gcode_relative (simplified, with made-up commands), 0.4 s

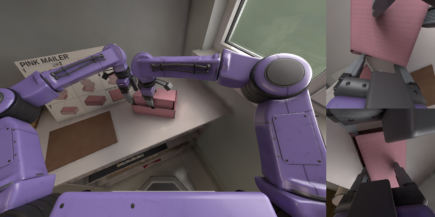R 514 55 102, 26 -5 -96, 95 -16 26, 74. L 549 161 84, -2 -15 -99, -98 18 0, 84. Base. Head 0 52. Camera 122 0 499, 62 0 -78, 0 -100 0

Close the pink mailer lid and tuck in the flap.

T1 G91 G1 X-12.4 Y1.5 Z-9.4 A2.0 B11.6 C0.2 S92.0
T2 G91 G1 X0.0 Y0.0 Z0.0 A0.0 B0.0 C0.0 S84.8
